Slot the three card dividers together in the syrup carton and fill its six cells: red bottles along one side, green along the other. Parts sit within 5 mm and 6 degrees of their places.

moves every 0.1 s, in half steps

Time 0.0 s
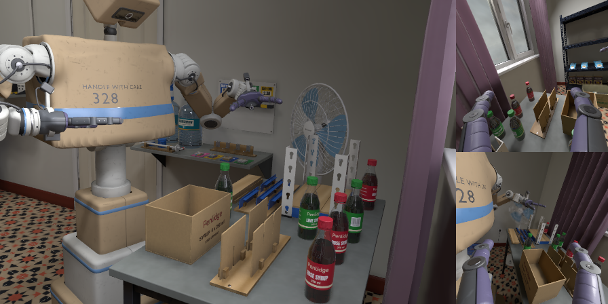C513 R427537471576507565565480427126t500426646i500574647e326552449 L522528541510507401402518491126t500575646i500426647e482552645

R499498501 L499498501
R499494501 L499494501
R499484501e496480499 L499484501e500486500
R497470500e491462498 L499468501e499472499
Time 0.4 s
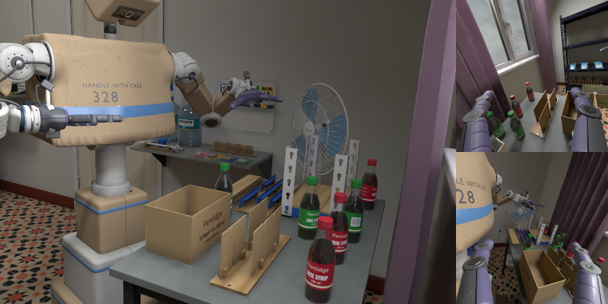C513 R427534471576507565565480427126t500426646i500574647e326550449 L522526541510507401402518491126t500575646i500426647e483550645

R496458502e491450498 L497458503e500460500
R497450503e494450495 L496448502e504456501
R499444501e497448495 L497444500e507454501
R500448500e498450496 L500448500e506454500
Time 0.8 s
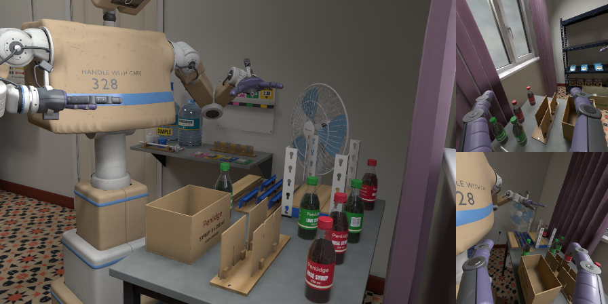C513 R427525471576507565565480427126t500426646i500574647e325539448 L522517541510507401402518491126t500575646i500426647e484541645

R499454501e497452497 L499456501e500458500
R499456501e496454499 L499456501e500460500
R496458502e497458500 L497458503e500462500
R497458500e497458500 L499456501e500460500
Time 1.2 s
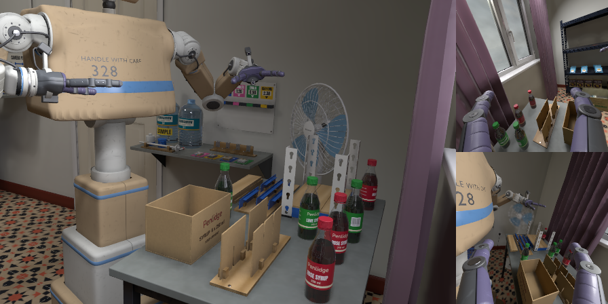C513 R427515471576507565565480427126t500426646i500574647e324529448 L522506541510507401402518491126t500575646i500426647e484532645

R499456501e499454499 L499456501e500458500
R499458501e499454499 L499456501e500460500
R499456501e496454499 L499456501e500458500
R499458501e496454499 L497458500e499460499
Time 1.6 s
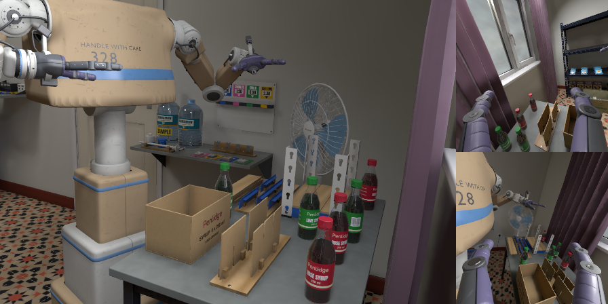C513 R427506471576507565565480427126t500426646i500574647e324519447 L522497541510507401402518491126t500575646i500426647e484523645

R497462503e496454502 L497462500e496462499
R496474502e495460503 L497472503e491468498
R497486500e496476502
Re499494499
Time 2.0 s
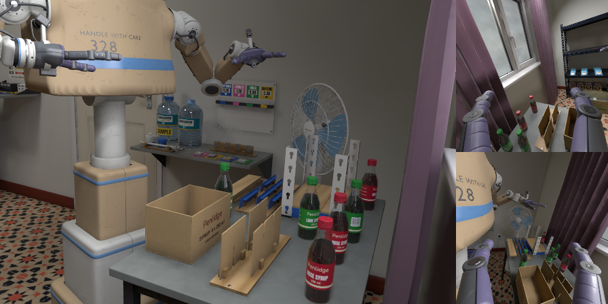C513 R427502471576507565565480427126t500426646i500574647e323511448 L522493541510507401402518491126t500575646i500426647e482517645

R499496501
hold
hold
L507512493503502500500t500497500i500504500
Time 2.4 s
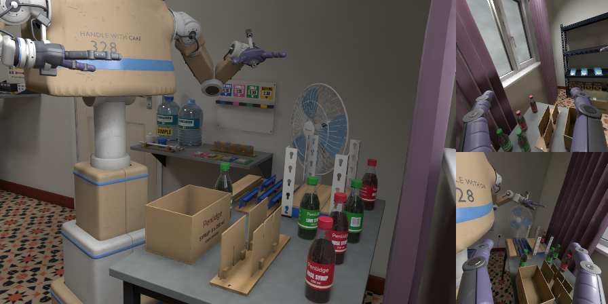C513 R427501471576507565565480427126t500426646i500574647e323511447 L522493541510507401402518491126t500574646i500426647e483517645

L516530482508506500500t500488500i500512500
L527552470516508501500t500488500i500512500
L533570460520510502500t500490500i500511500
L534582453523512502500t500493500i500511500
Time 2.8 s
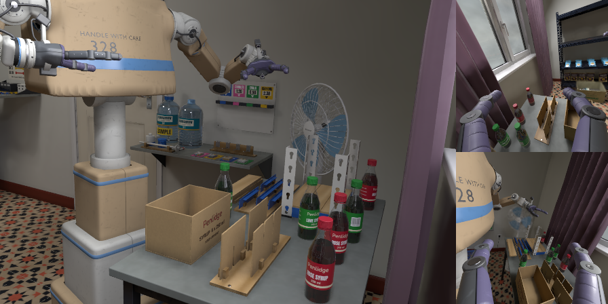C513 R427501471576507565565480427126t500426646i500574647e323511447 L528507533503519402402518500103t500561646i500441647e492514642

L533586449524514500500t500495500i500511500
L527588449527514500500t500495500i500511500
L521590449527512500500t500494500i500511500
L516590450527512500500t500493500i500511500
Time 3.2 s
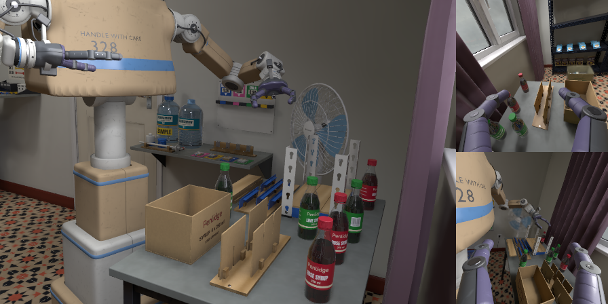C513 R427501471576507565565480427126t500426646i500574647e323511447 L534524523494534406402517512085t500554646i500453647e506510633

L510592444527514500500t500492500i500511500
L504592442527514500500t500492500i500512500
L497590444527512500500t500492500i500512500
L491590444527512500500t500492500i500512500
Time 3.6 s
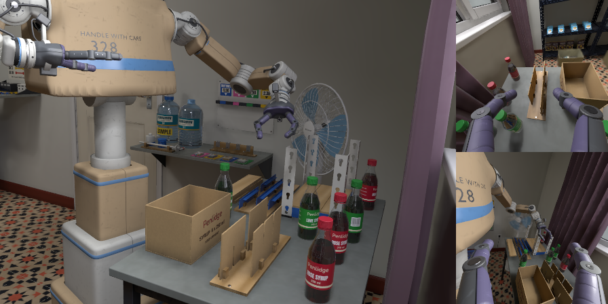C513 R427501471576507565565480427126t500426646i500574647e323511447 L535548509484553417404512526058t500543646i500468647e515512615

L486588444526514501500t500492500i500513500
L481588443526514501500t500489500i500506500
L477586445527512500500t500488500i500505500
L471582445525512499500t500487500
